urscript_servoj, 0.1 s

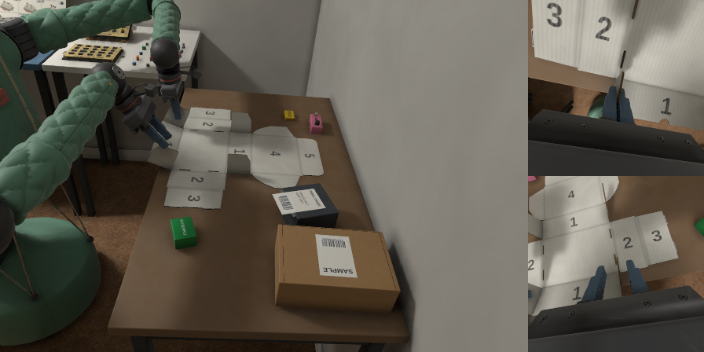R joints 97 52 -88 138 60 -90 87, 636 -153 110, 63 -1 -78, -1 -100 0, 36. L joints 101 42 -95 124 90 -86 81, 634 87 55, 13 0 -99, -2 -100 0, 2. Torso joints 458. Base. Camera 831 -1078 704, 8 79 -60, 100 -3 9
servoj([1.6967, 0.9065, -1.5352, 2.4113, 1.0391, -1.5670, 1.5119]) # right
rq_move(171) # right
servoj([1.7618, 0.7296, -1.6618, 2.1683, 1.5684, -1.5035, 1.4211]) # left
rq_move(250) # left
set_torso([0.458])
set_base([0.000, 0.000, 0.0000])

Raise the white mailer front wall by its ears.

servoj([1.6968, 0.9062, -1.5350, 2.4099, 1.0398, -1.5666, 1.5109]) # right
rq_move(170) # right
servoj([1.7351, 0.6828, -1.6484, 1.9818, 1.8654, -1.5984, 1.2804]) # left
rq_move(254) # left
set_torso([0.457])
set_base([0.000, 0.000, 0.0002])
